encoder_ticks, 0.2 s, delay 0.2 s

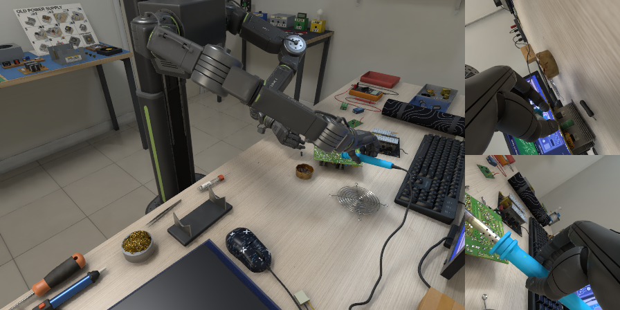R joints 88 25 -124 51 13 32 66, 701 -117 102, 38 27 -89, 30 87 39, 16, tips 13 23 105, 17 51 106, 4 51 105, -10 51 103, -23 47 92. L joints 70 13 -118 101 -17 -73 36, 517 -51 50, 89 28 -37, -31 95 -1, 6, tips 13 -26 105, 13 -52 105, 5 -37 63, -8 -34 55, -18 -33 50. Torso joints 670. Base. Camera 689 -849 553, -39 72 -57, 88 48 -1
3046,2334,638,2623,2194,2409,2794,16,13,23,105,17,51,106,4,51,105,-10,51,103,-23,47,92,2848,2190,709,3201,1855,1217,2455,6,13,-26,105,13,-52,105,5,-37,63,-8,-34,55,-18,-33,50,670,0,0,2048

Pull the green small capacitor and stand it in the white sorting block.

3046,2335,638,2624,2193,2409,2794,1,13,37,100,17,42,103,4,48,104,-10,49,102,-23,48,92,2814,2205,742,3145,1833,1279,2436,6,13,-26,105,13,-53,105,5,-37,63,-8,-34,55,-17,-33,50,670,0,0,2048
